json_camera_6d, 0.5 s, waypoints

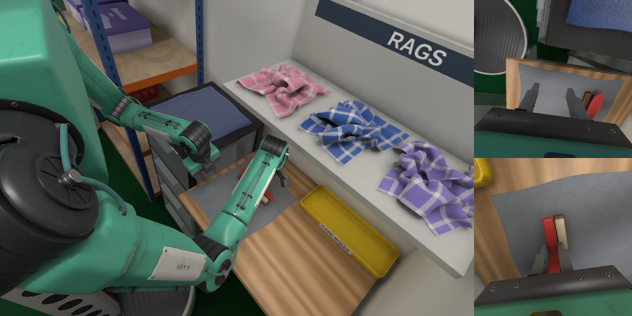R 92 106 898, -9 64 76, -77 44 -46, 19. L -108 58 854, 4 56 83, 76 -55 34, 52. Base. Camera 1575, 9 -65 -76
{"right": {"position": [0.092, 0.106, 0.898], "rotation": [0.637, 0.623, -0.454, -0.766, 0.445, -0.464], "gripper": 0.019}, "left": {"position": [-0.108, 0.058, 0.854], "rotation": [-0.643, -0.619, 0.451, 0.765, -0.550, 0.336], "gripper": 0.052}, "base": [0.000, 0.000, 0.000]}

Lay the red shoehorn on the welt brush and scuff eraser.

{"right": {"position": [0.092, 0.105, 0.898], "rotation": [0.638, 0.622, -0.454, -0.765, 0.444, -0.466], "gripper": 0.034}, "left": {"position": [-0.108, 0.058, 0.854], "rotation": [-0.643, -0.619, 0.451, 0.765, -0.550, 0.336], "gripper": 0.052}, "base": [0.000, 0.000, 0.000]}
